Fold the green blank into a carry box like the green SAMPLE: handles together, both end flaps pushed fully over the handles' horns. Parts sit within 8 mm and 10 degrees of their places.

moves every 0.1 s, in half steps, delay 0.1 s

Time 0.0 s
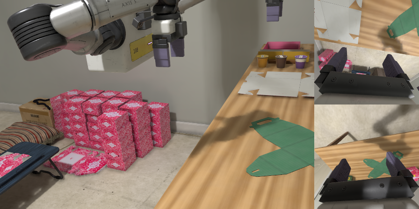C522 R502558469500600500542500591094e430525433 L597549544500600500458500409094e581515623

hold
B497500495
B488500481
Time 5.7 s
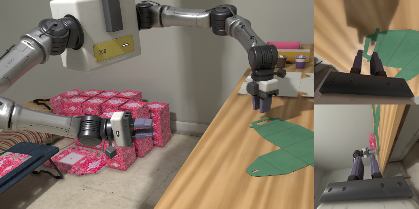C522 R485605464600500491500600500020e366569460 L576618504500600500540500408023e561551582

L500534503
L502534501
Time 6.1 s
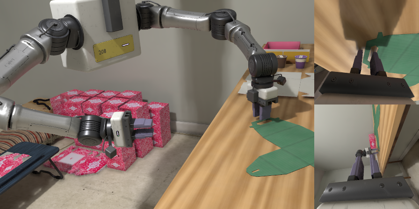C522 R485605465600500491500600500020e366569460 L576624505500600500539500408023e560555582

L500514500
L500506500
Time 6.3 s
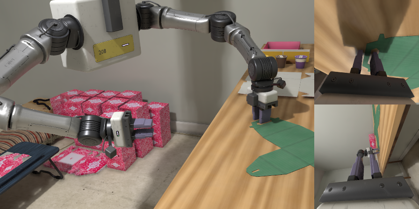C522 R485605464600500491500600500020e366569460 L576627505500600500539500408023e559557581

hold
L500504500500500500497
hold
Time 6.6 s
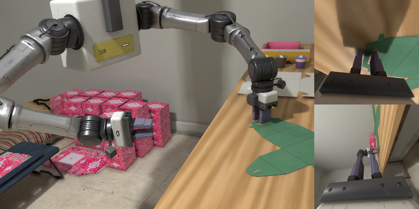C522 R485605465600500491500600500020e366569460 L576627505500600500539500408023e559557581

hold
hold
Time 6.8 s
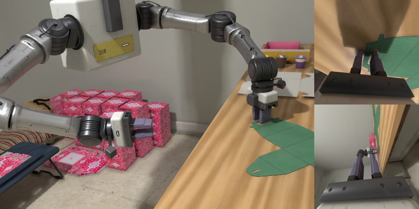C522 R485605465600500491500600500020e366569460 L576627505500600500539500408023e559557581

L500504500500500500497
hold
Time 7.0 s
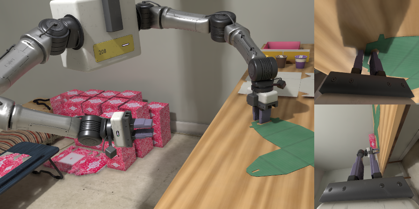C522 R485605465600500491500600500020e366569460 L576627505500600500539500408018e559557581

L500504500500500500497
hold
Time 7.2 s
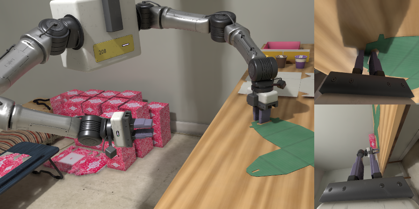C522 R485605465600500491500600500020e366569460 L576627505500600500539500408015e559557581

L500504500500500500497
hold
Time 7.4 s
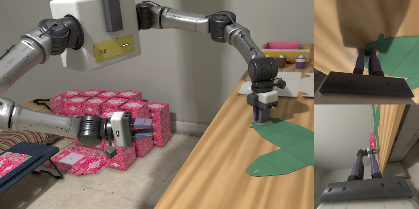C522 R485605465600500491500600500020e366569460 L576627505500600500539500408015e559557581

L499504502500500500497
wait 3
L492500511500504500500e508486513
